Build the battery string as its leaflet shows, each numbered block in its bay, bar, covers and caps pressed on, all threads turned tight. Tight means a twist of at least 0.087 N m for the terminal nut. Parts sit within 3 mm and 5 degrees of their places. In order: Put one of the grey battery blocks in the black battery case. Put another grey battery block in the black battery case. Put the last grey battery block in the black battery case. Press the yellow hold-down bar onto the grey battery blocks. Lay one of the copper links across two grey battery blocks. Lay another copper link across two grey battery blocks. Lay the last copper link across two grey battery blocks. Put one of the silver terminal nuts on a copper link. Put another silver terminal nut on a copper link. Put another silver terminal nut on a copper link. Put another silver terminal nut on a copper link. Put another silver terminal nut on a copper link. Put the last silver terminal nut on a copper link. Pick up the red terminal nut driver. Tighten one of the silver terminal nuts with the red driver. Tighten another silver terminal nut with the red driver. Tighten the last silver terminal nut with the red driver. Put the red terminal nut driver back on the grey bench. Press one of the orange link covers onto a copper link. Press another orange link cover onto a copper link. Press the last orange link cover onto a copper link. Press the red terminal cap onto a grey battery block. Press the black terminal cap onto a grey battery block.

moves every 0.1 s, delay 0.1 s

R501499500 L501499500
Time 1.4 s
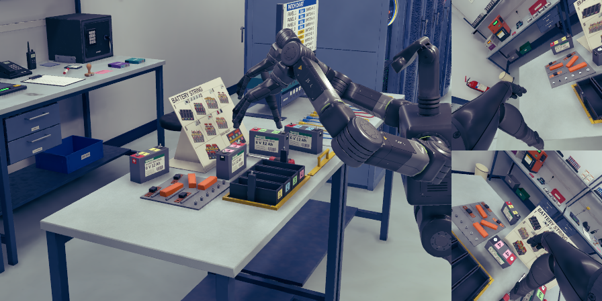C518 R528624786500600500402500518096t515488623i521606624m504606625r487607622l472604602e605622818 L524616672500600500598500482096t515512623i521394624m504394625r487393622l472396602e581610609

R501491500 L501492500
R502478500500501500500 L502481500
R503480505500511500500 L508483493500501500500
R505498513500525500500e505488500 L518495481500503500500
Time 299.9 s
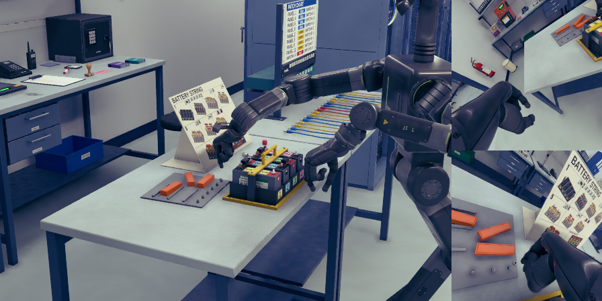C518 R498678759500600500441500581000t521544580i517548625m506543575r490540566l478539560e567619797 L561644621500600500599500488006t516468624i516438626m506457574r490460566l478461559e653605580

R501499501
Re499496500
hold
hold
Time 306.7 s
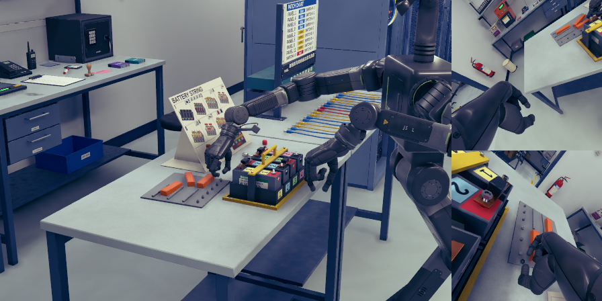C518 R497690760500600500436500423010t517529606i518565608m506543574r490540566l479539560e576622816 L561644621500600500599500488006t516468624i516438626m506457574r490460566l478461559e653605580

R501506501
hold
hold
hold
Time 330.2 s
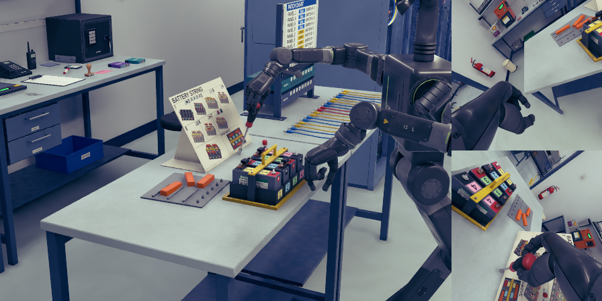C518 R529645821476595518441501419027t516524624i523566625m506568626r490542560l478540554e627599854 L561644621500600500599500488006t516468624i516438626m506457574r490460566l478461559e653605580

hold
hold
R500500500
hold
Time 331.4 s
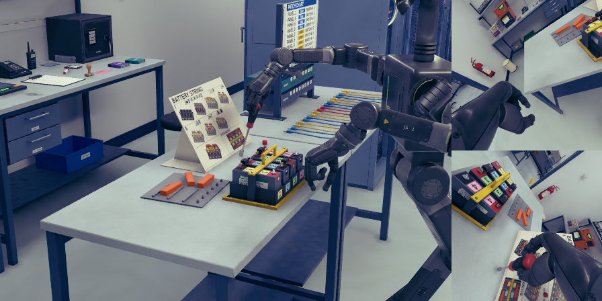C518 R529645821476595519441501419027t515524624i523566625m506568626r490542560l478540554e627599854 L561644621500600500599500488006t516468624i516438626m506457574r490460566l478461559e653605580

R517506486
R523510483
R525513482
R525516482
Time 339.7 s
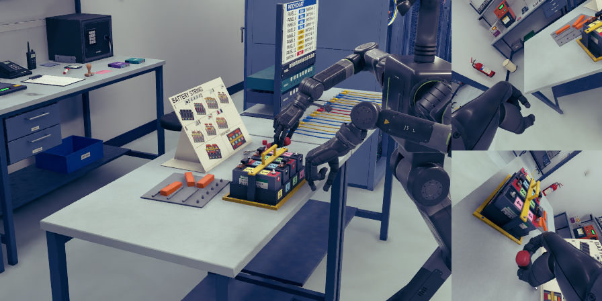C518 R554669802477595519436500423028t515524625i524567625m507568626r490541559l479541553e640600855 L561644621500600500599500488006t516468624i516438626m506457574r490460566l478461559e653606580

R477463519
R474467521
R472470523
R469473524
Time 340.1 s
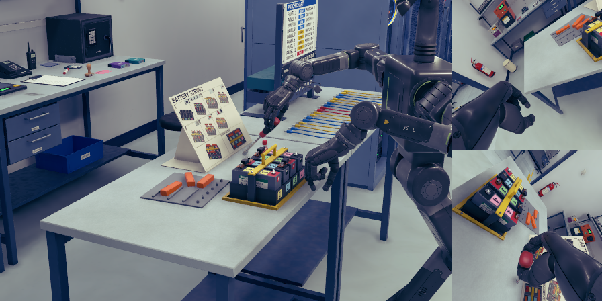C518 R544654811477595519436500423028t515524625i524566625m507568626r490541559l479541553e639600855 L561644621500600500599500488006t516468624i516438626m506457574r490460566l478461559e653606580

R469477525
R473483522
R478489518
R487493510
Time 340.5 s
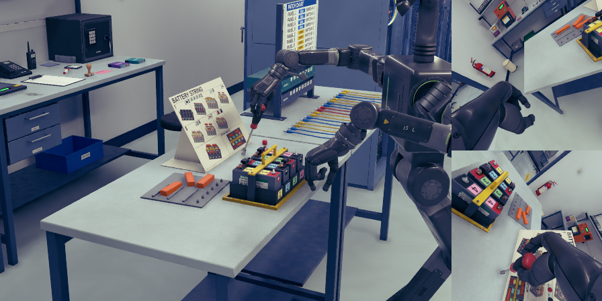C518 R533646821477595519436500423027t515525625i524566625m507568626r490541559l479541553e631600855 L561644621500600500599500488006t516468624i516438626m506457574r490460566l478461559e653606580

hold
hold
hold
hold
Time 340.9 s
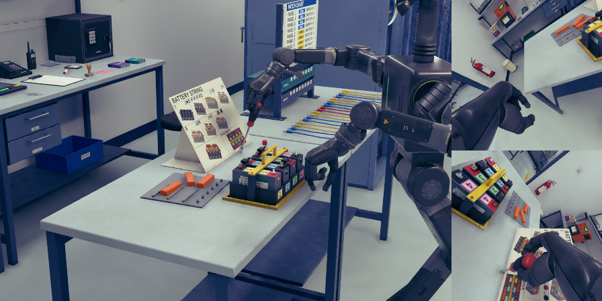C518 R530644822477595519436500423027t515525625i524566625m507568626r490541559l479541553e629601854 L561644621500600500599500488006t516468624i516438626m506457574r490460566l478461559e653606580

hold
hold
hold
hold
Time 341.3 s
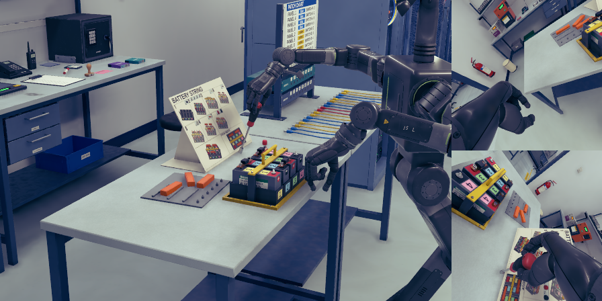C518 R530644822477595519436500423027t515525625i524566625m507568626r490541559l479541553e629601854 L561644621500600500599500488006t516468624i516438626m506457574r490460566l478461559e653606580

hold
R508503493501500501500
R516507486
R522511481
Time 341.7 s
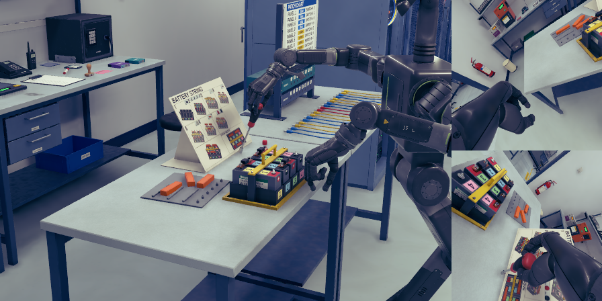C518 R533646820476595520436500423027t515525625i524566625m507568626r490541559l479541553e630601854 L561644621500600500599500488006t516468624i516438626m506457574r490460566l478461559e653606580

R524513480
R524517479
R522519480
R520521482
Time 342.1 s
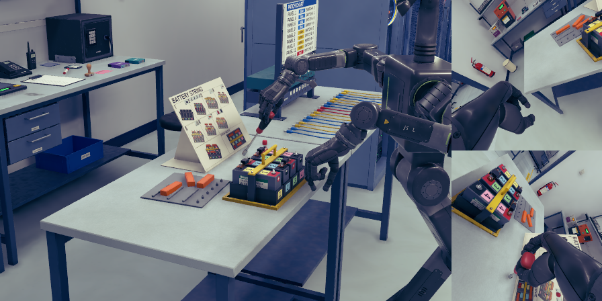C518 R542652812476595520436500424027t515525625i524566625m507568625r490541559l479541553e637600855 L561644621500600500599500488006t516468624i516438626m506457574r490460566l478461559e653606580

R519523484
R518525485
R517527486
R515528487
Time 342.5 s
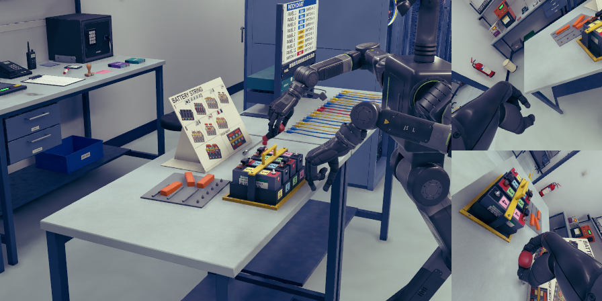C518 R551662805476595520436500423027t515525625i524566625m507568625r490541559l479541553e640600855 L561644621500600500599500488006t516468624i516438626m506457574r490460566l478461559e653606580

R513530488
R511531490
R510532491
R508531493
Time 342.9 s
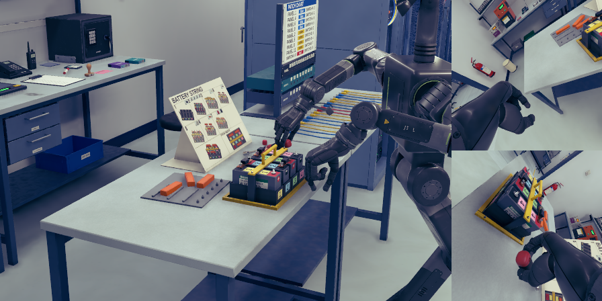C518 R556675801476595520436500424027t515525625i524566625m507567625r490541559l479541553e639600855 L561644621500600500599500488006t516468624i516438626m506457574r490460566l478461559e653606580

R505527495
R503521497
R502515498
R501512499t502509498
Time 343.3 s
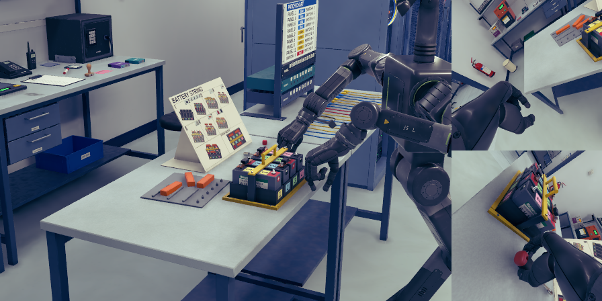C518 R558685799476595520436500423028t514524625i524567626m507567625r490541559l479541553e635603855 L561644621500600500599500488006t516468624i516438626m506457574r490460566l478461559e653606580

R501511499
R500507499
hold
hold
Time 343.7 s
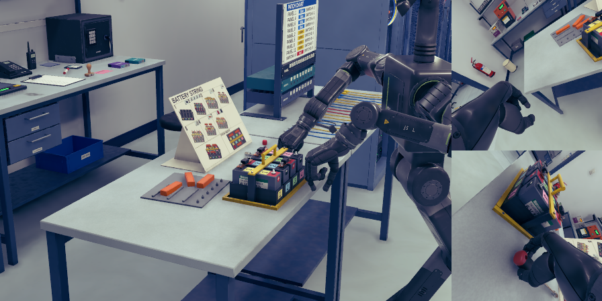C518 R559689798476595520436500423028t515525625i524566626m507568625r490541559l479541553e634604855 L561644621500600500599500488006t516468624i516438626m506457574r490460566l478461559e653606580

hold
Rt501505499i500498500m500498500
Rt501500500i500501500m500499500
Rt500499500m500501500
Rt500498500i500502500m500502500
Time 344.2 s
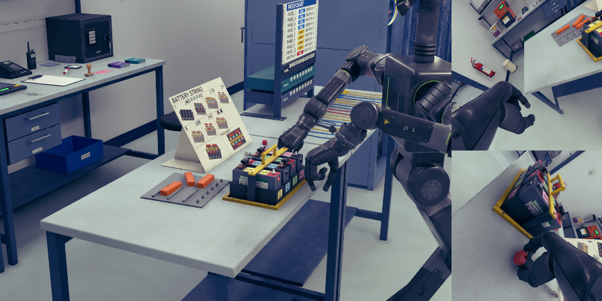C518 R559689798476595520436500423029t515523625i524567626m507568625r490541559l479541553e633604855 L561644621500600500599500488006t516468624i516438626m506457574r490460566l478461559e653606580

Rt500498500i500502500m500502500
Rt500497500i500503500m500503500
Rt500493500i500509500m500508500r500500502l500500502
Rt500494500m500507500r500499505l500500503
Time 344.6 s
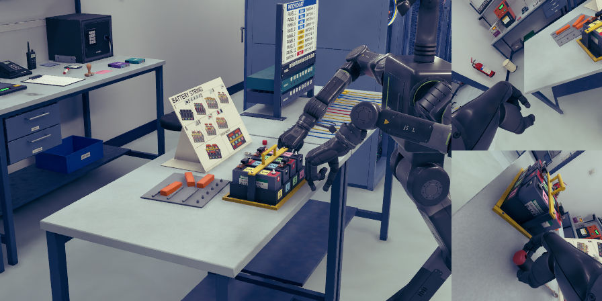C518 R559689798476595520436500424035t515521625i524570626m507571626r490541559l478541554e633604855 L561644621500600500599500488006t516468624i516438626m506457574r490460566l478461559e653606580

Rt500496500
Rr500499504
Ri499500500r500500502l500500502
Rm499500500r500500502
hold
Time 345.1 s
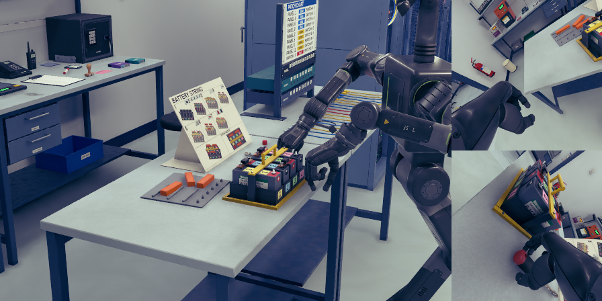C518 R559689798476595520436500424047t515516625i524577626m507577626r490540565l478541558e633604855 L561644621500600500599500488006t516468624i516438626m506457574r490460566l478461559e653606580

Rt500501500l500499501
R499496500
R499488500
R499479500l501499501
R500473500
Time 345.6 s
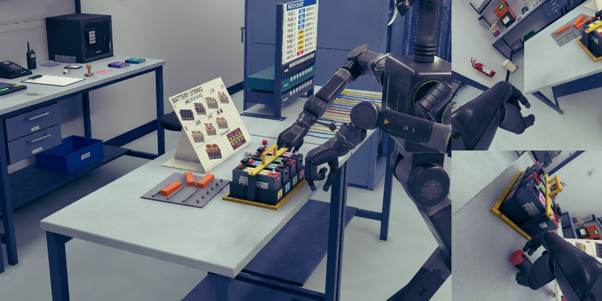C518 R559686798476595520436500424046t515516625i523577626m506577626r490540566l478540559e634604855 L561644621500600500599500488006t516468624i516438626m506457574r490460566l478461559e653606580

R500474501
R499481502
R498489501
R498496501
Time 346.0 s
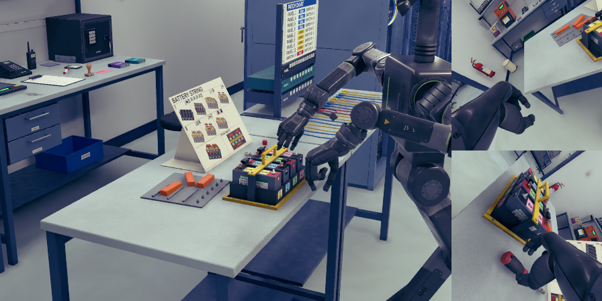C518 R559677799476595520436500424046t515516625i523577626m506577626r490540566l479539560e639601855 L561644621500600500599500488006t516468624i516438626m506457574r490460566l478461559e653606580

hold
hold
hold
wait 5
R499507499500501499500
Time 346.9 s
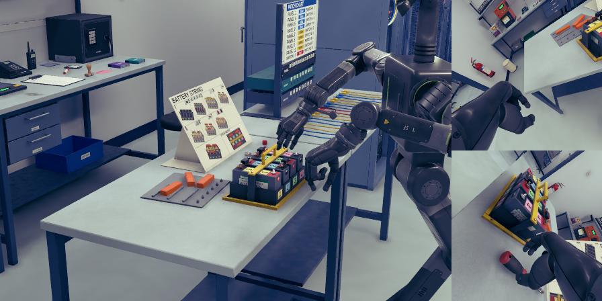C518 R559676799476595520436500424046t515516625i523577626m506577626r490540566l479539560e639600855 L561644621500600500599500488006t516468624i516438626m506457574r490460566l478461559e653606580

R499514498
R499517498499502499500
R499517499
R499516499500501500500
